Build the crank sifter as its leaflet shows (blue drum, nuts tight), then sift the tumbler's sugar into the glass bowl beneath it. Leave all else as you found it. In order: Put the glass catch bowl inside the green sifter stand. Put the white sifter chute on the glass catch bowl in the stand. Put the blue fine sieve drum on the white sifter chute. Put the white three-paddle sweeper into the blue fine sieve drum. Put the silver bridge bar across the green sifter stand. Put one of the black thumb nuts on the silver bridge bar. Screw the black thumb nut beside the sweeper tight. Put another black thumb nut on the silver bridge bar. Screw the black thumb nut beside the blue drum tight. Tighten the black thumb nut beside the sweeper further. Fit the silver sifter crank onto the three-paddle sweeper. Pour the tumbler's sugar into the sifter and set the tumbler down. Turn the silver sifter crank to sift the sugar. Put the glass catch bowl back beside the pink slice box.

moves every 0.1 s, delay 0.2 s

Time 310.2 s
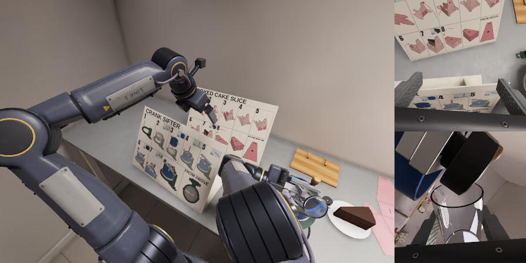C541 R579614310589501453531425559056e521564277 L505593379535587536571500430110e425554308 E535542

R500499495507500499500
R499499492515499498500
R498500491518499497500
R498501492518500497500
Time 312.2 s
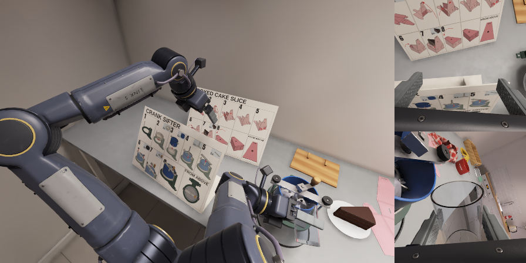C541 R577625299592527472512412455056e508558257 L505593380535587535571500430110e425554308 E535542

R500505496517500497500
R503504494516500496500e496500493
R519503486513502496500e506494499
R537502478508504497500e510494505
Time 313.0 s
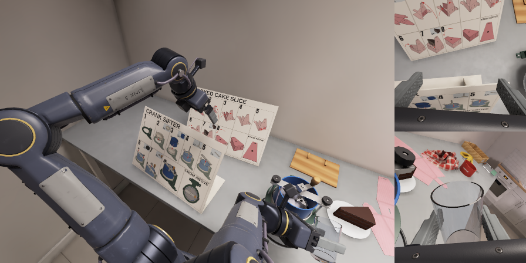C541 R593629289594527479501435424056e507557257 L505593380535587536571500429110e425554308 E535542

R547505473505504497500e508512525
R547505473505504497500e509516529
R546505474506504497500e511520532
R546506474506505497500e514525536
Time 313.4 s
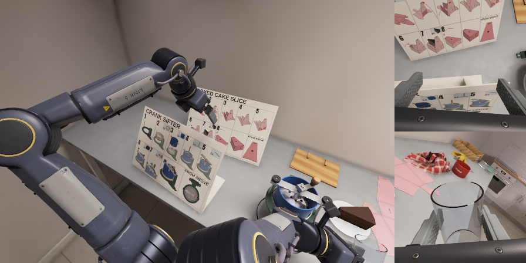C541 R613631278593525475493442419056e511562267 L505593380535587536571500430110e425554309 E535542

R546506474505504497500
R546506474505504497500
R547506473506504497500
R547506474506504497500
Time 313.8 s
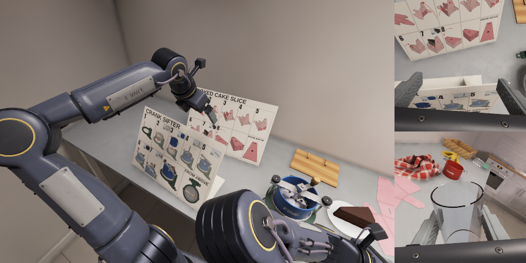C541 R633634268593523470485450415056e518575284 L505593380535587536571500429110e425554308 E535542

R546507475505504497500
R546507475505504497500
R546507475505504497500e540588525
R547508474505504497500e549580515
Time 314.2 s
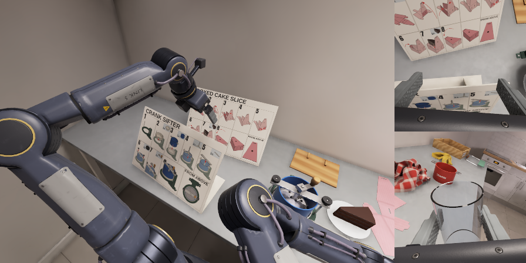C541 R653638257591523466478458412056e531603300 L505593380535587536571500429110e425554308 E535542

R546508476505503496500e553555506
R546509475505504496500e557537500
R546509475506504497500e555526497
R547509474506504497500e556520493
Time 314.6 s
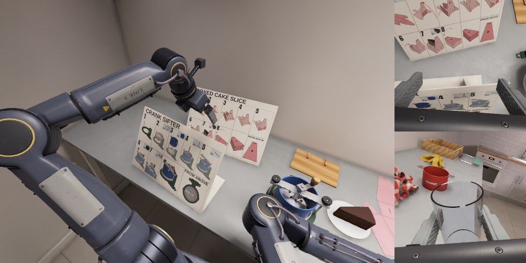C541 R673641246590521462470467411056e554628304 L504593380535587536571500429110e425554308 E535542

R548509474505504497500e555513490
R500500499500500500500
hold
hold
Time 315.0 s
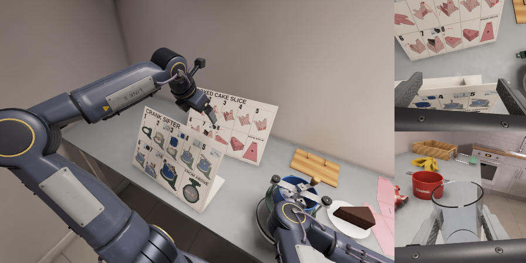C541 R683643241589521460466473410056e564631304 L504593380535587536571500430110e425554309 E535542

hold
hold
hold
B496494502
B489482505
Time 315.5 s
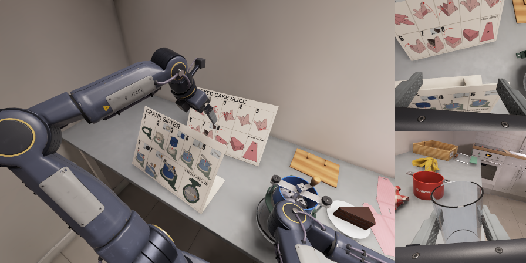C541 R684643241589521460466473410056e564631304 L505593380535587536571500430110e425554309 E535542

B481468509
B476459511
B475458511
B478463510
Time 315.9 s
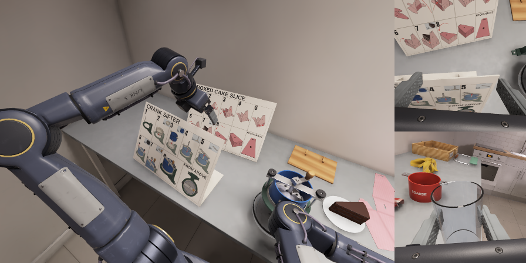C541 R684644240589522460466473410056e565632303 L505593379535587536571500429110e425554308 E535542

B484474508
B492487504
hold
hold
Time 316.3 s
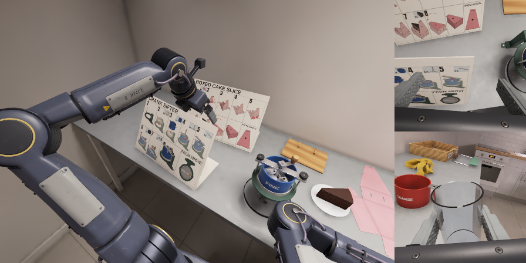C541 R684644241589522460466473410056e564631305 L504593380535587536571501430110e424554310 E535542

hold
hold
hold
hold
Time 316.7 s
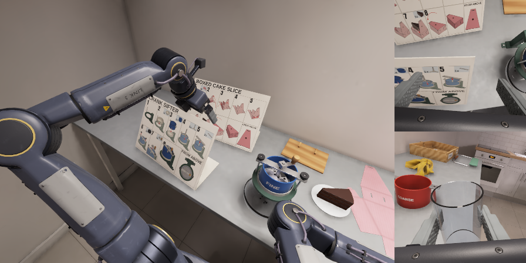C541 R684643241589521460466473410056e564631303 L504593380535587536571500429110e425554308 E535542

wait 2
R502502495501501500500
R505507489502504499500
R509514483503507498500
R515520479505509498500
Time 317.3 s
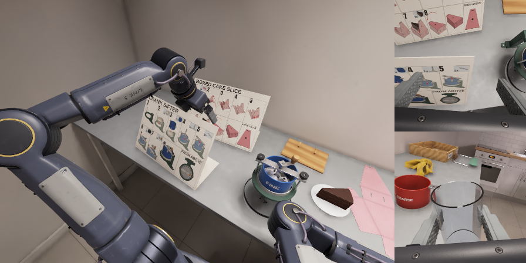C541 R685644239588521459465473410056e566630303 L504593380535587536571500430110e425554308 E535542

R520521479507510497500
R522516486507509496500e536469493
R520507494506506497500e532461491 Le500499500
R518499500505503497500e529457489
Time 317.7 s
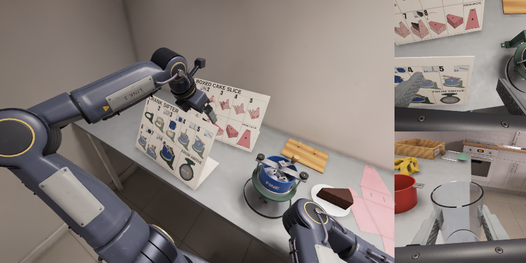C541 R692653232583522449452482414056e580621301 L504593380535587536571500429110e424554308 E535542

R517494502504501497500e526454486
R516490503503501498500e526453481
R516486503504501498500e523452478
R515483503504501498500e521455475
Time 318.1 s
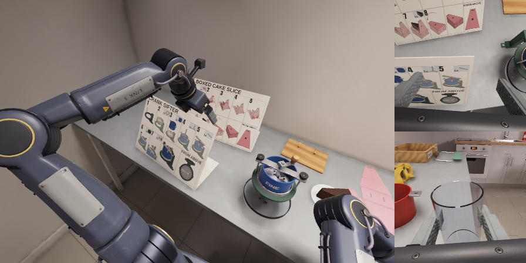C541 R700652232582521446447490416056e592602295 L504593380535587536571500430110e424554308 E535542

R515481502503501498500e520460473
R514480502502501498500e517465473
R513479501503501498500e514470474
R511480500e510476477
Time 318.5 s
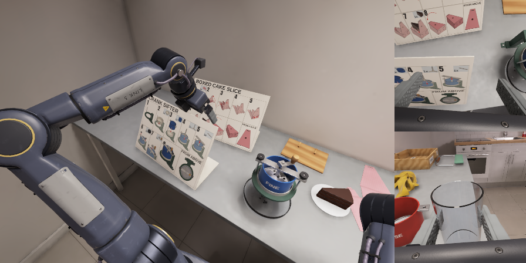C541 R707645233581522446445496417056e600584284 L504593380535587536571500429110e424554308 E535542

R509482500502500499500e507481481
R506487500e505487487
R503492499501501499500e503493492
R500496499
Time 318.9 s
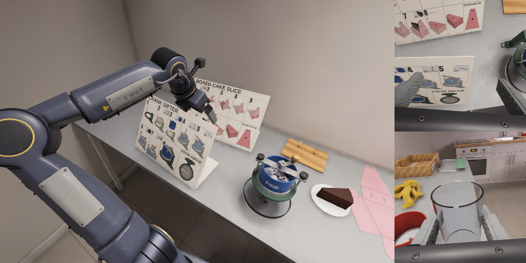C541 R711637234581522446444499417056e603575276 L504593380535587536571500429110e424554308 E535542

R499499499500500500500
hold
hold
hold
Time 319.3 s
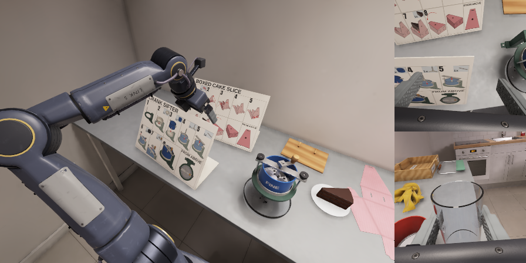C541 R712635234581522445444500417056e604574275 L504593380535587536571500429110e424554308 E535542

hold
R499499500
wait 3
R509515494
R520531488
R524540486
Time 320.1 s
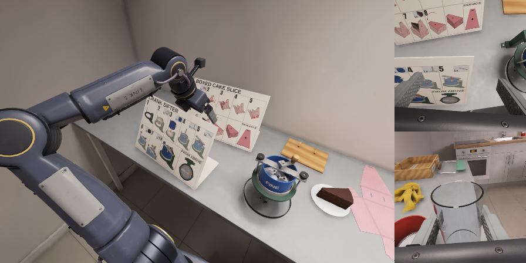C541 R712636234581522445444500417056e605576275 L504593380535587536571500430110e425554308 E535542

R522539488
R517539490
R513537492
R507530495
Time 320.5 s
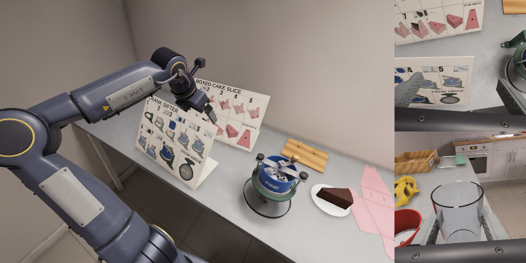C541 R722653229580522445444499417056e616592273 L504593380535587536571500429110e424554308 E535542

R503519497e505520501
R500512499
R499508500
R499504499
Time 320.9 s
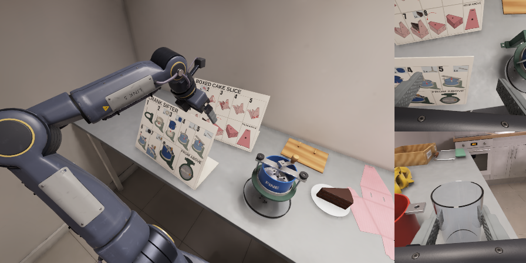C541 R725665227581522445444500417056e619602273 L504593380535587536571500429110e424554308 E535542

R499501499
hold
hold
hold
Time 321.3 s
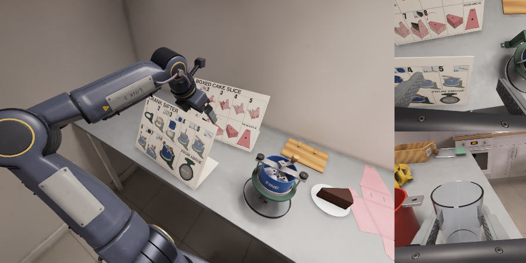C541 R725667227581522445444500417056e620603273 L504593380535587536571500430110e424554308 E535542

hold
hold
R499498499
hold
R500498500
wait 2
R499500499
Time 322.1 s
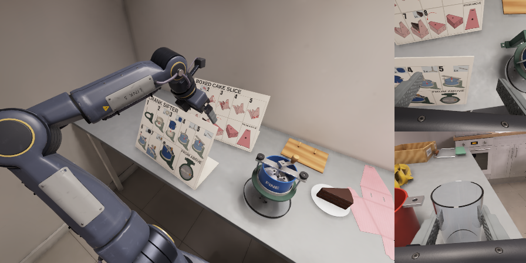C541 R725667227581522445444500417056e620603273 L504593380535587536571500430110e424554308 E535542

R499503499
R499505499
R499505499
R499499499
hold
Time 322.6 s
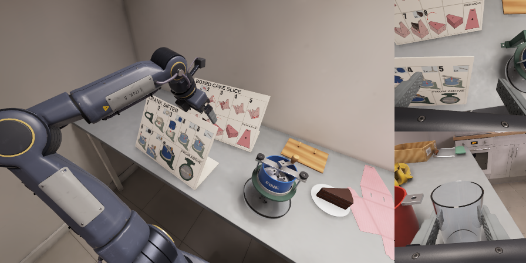C541 R725668227581521445444500417056e620604273 L504593380535587536571500430110e424554308 E535542

hold
hold
hold
hold
R499499500500500500528
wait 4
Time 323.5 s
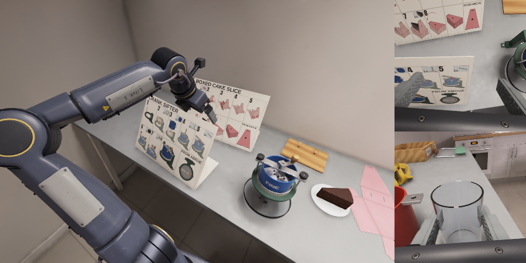C541 R725668227581522445444499417056e620603273 L504593380535587536571500430110e424554308 E535542

hold
hold
hold
R498499500
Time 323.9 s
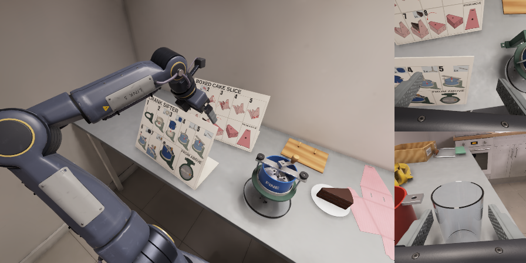C541 R725668227581522445444500417084e620603273 L504593380535587536571500430110e424554308 E535542

R487496507
R474492516
R470486520
R471480519
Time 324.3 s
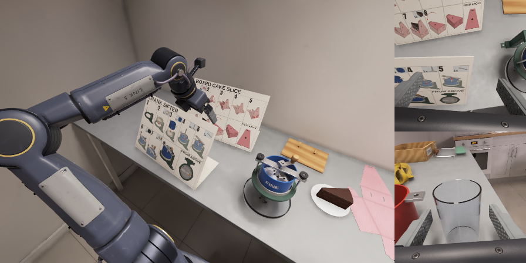C541 R719666231581522445444500417084e616600277 L504593380535587536571500430110e424554309 E535542

R476473515
R482469510e480472506
R489477505
hold
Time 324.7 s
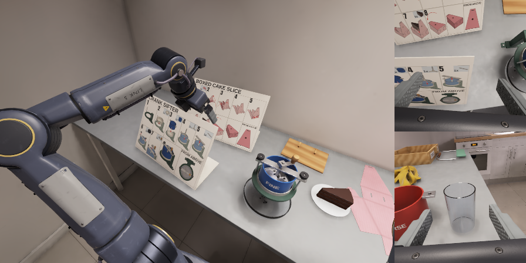C541 R709655238581522445444500417084e607588281 L504593380535587536571500430110e424554308 E535542

hold
hold
hold
hold
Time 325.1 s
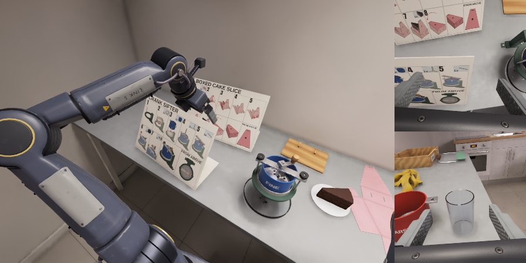C541 R708654238581522445444500417084e605587281 L504593380535587536571500429110e424554308 E535542

R489484511501495505505 L516503489500504500491
R478470523502489510509 L534506480499507501482
R471467528502487512500 L540507477500508501500
R470472528501487513514 L540508477500509501473e523488505
R469473530501487513500 L540507477499509501500e524490508
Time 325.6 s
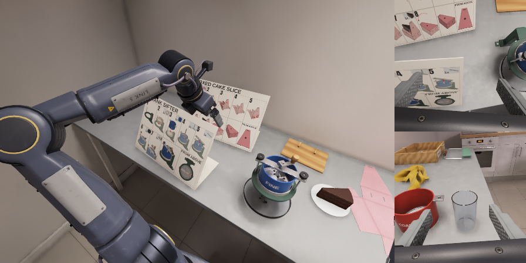C541 R702645245584530454453496412084e596570278 L514595374536587532566500425110e430551311 E535542

R468473531502487512504 L541507477499509501483
R468474530502487512500 L540507477499508500500
R467473531502487513505 L540507477500509500497
R467474531501487513500 L540507477500509501500
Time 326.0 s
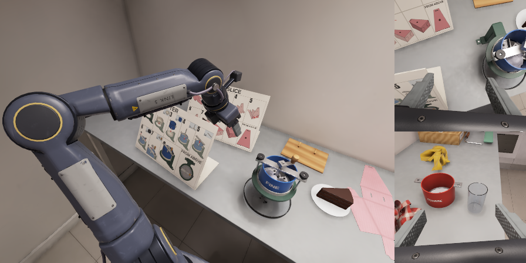C541 R688634259584547472473491404102e583549262 L532599365539588526555501417073e440549316 E535542

R467474532501487513503 L540507477499508501500
R465473533502487513500 L542508476499509501500
R465474532502487513500 L541508476499509501500
R465474531502487513500 L539507477499508500500
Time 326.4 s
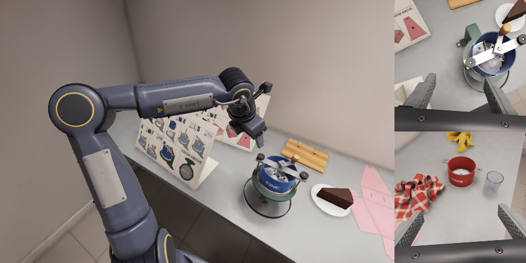C541 R674622273577563489494490401110e578538238 L550602356540589520544500410070e451552329 E535542

R465474531502487513500 L536507479500508500500
R463473532502487513500 L523504487
R464474532501487513500 L507501495
R462473533501487513500
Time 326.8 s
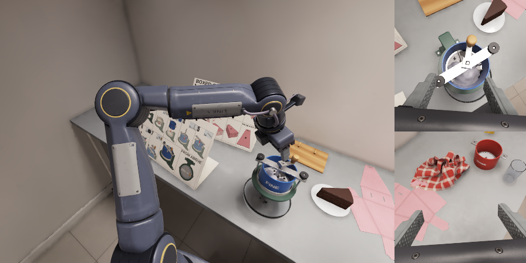C541 R658611287564576505516493401110e578536224 L566606347541590515533500406070e464556336 E535542

R464475530502488512500
R477484519501492508500
R492495506
R499500500
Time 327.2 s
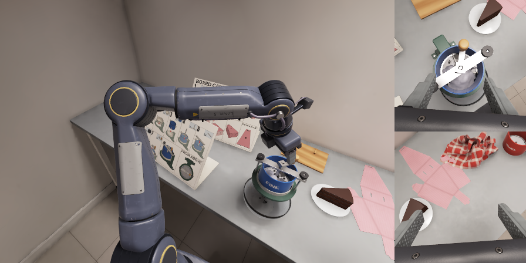C541 R644601300548586517534500406110e578536222 L567606346541590515533500406070e464556336 E535542

hold
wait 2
L499499500
L498499500
hold
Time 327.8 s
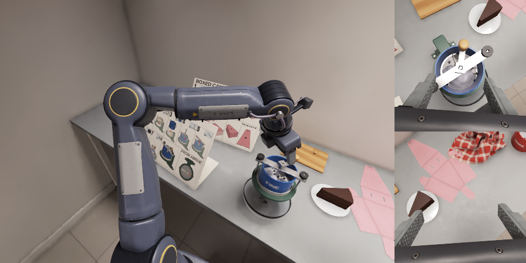C541 R643601300547587517535500406110e578536222 L567606346541590515533500406070e464556336 E535542

hold
hold
L507501508497501507465
L514504518495501515460
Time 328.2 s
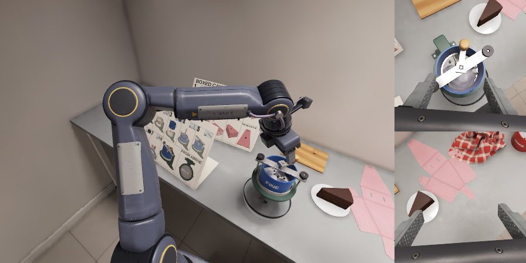C541 R643601300547587517535500406110e578536222 L566606347541590515533500406070e464556336 E535542

L519508522494500518460
L517509520494500518460
L515510519494500518460
L513513516495500517462
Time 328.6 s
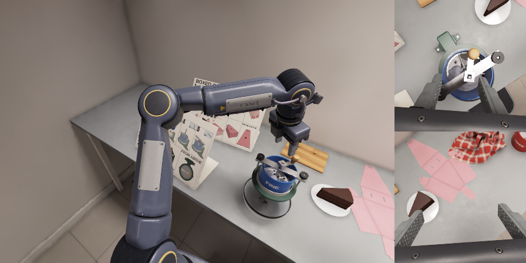C541 R643601300547587517535500406110e578536222 L573609355519598506532499405038e485563342 E535542

L507520510497500512500
L502524504498500506500
L498519501500500502500
L498513500
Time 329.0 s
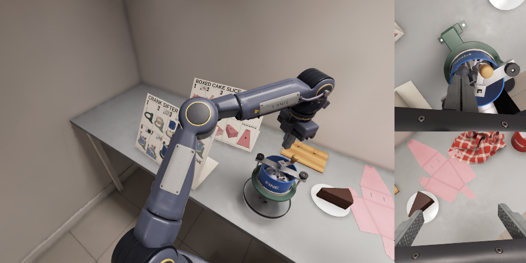C541 R643601300547587517535500406110e578536222 L577617360500600499532499405000e501571343 E535542

L499506499
hold
hold
hold
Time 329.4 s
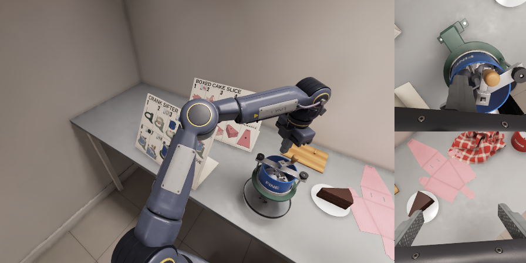C541 R643601300547587517535500406110e578536222 L577620360500600500532500405000e501572344 E535542

L516499488
L530499474
L523499460
L507499453
L486499455
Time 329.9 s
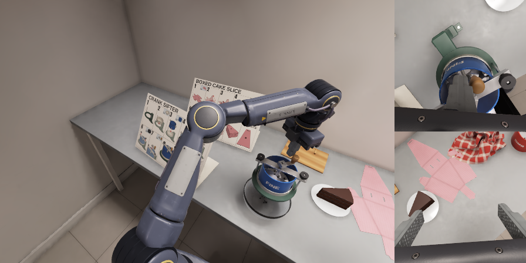C541 R643601300547587517535500406110e578536222 L585620353500600500532500405000e509573340 E535542

L470499461
L458499478e460486508
L451499493
L453499513
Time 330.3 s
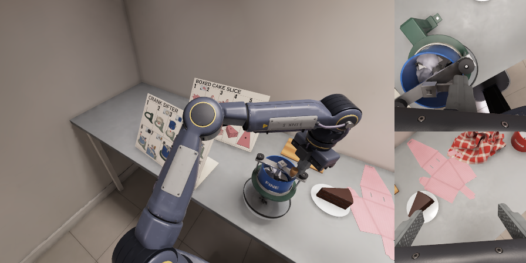C541 R643601300547587517535500406110e578536222 L578620336500600501532500405000e497566341 E535542

L461499528
L475500541
L492500546
L512500544
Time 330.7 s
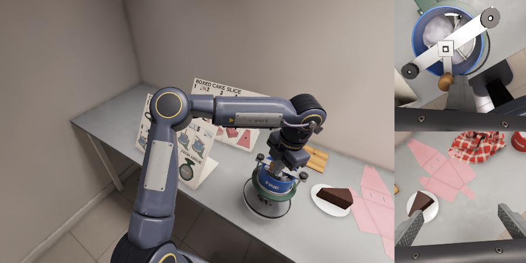C541 R643601300547587517535500406110e578536222 L560620343500600500532500405000e481564343 E535542

L528499538
L541499522
L547499505
L545499486
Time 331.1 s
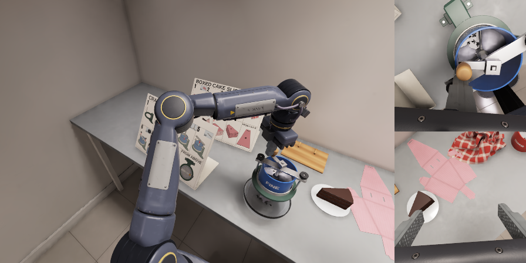C541 R643601300547587517535500406110e578536222 L567620361500600499532499405000e494571345 E535542

L538500470
L523499457
L506499452
L486498455
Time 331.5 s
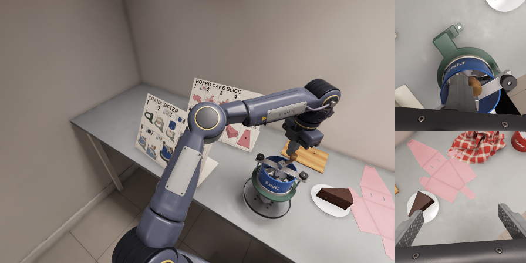C541 R643601300547587517535500406110e578536222 L585621353499600499532500405000e509573340 E535542

L470499462
L457499477e459486507
L452499493e454489508
L454499512
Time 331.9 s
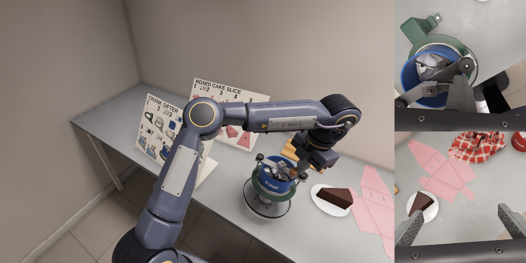C541 R643601300547587517535500406110e578536222 L578621336500600501532500405000e497566341 E535542

L461499528
L476500541
L493499546
L512500545
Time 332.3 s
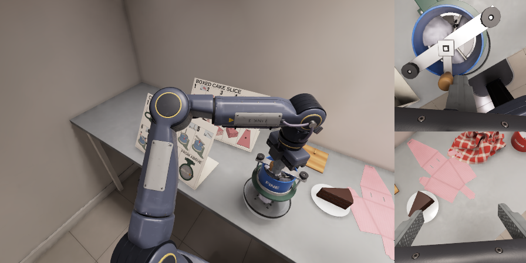C541 R643600300547587517535500406110e578536222 L560620343500600500532500405000e481564344 E535542

L527500537
L540500522
L546499505
L545499486
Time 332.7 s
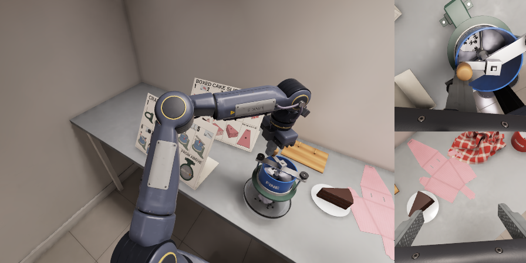C541 R643601300547587517535500406110e578536222 L567620361500600499532499405000e494571346 E535542

L538499470
L522499458
L506499451
L487499454
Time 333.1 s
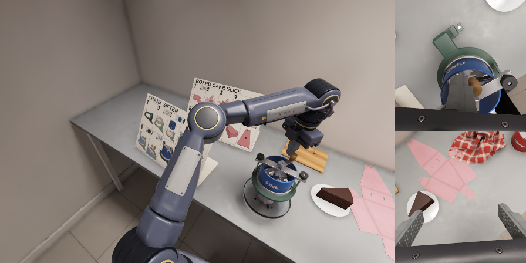C541 R643601300547587517535500406110e578536222 L585620354499600499532500405000e509573340 E535542

L471499462
L458499477e459486508
L452499494
L452499512
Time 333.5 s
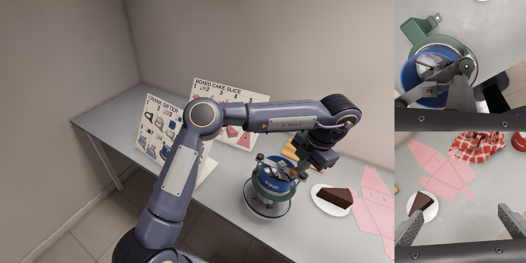C541 R643601300547587517535500406110e578536222 L578620336500600501532501405000e497567341 E535542

L459499528
L475499541
L493499547
L512500545
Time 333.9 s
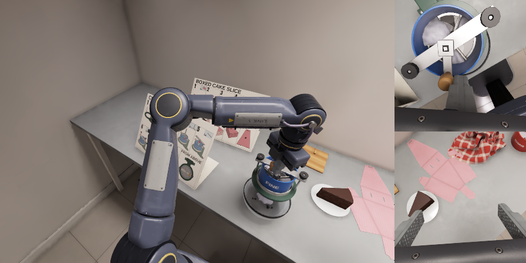C541 R643601300547587517535500406110e579536222 L560620343500600500532500405000e481564344 E535542

L527500536
L540500520
L543500505
L529499497
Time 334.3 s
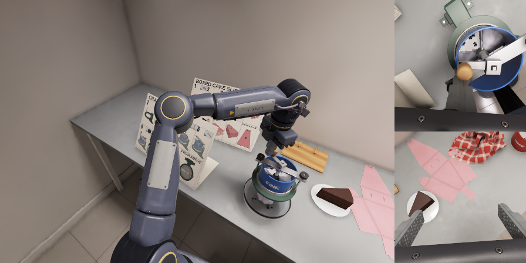C541 R643601300547587517535500406110e578536222 L567620361500600499532499405000e494571346 E535542

hold
hold
L499500499
hold
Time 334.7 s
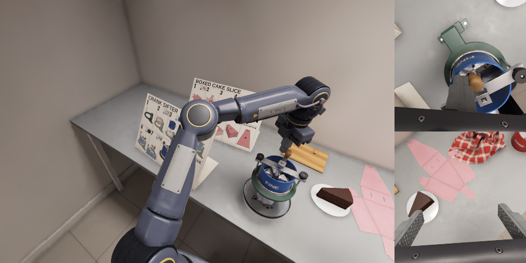C541 R643601300547587517535500406110e578536222 L577620361500600500532500405000e501573344 E535542

hold
L500499499
hold
hold
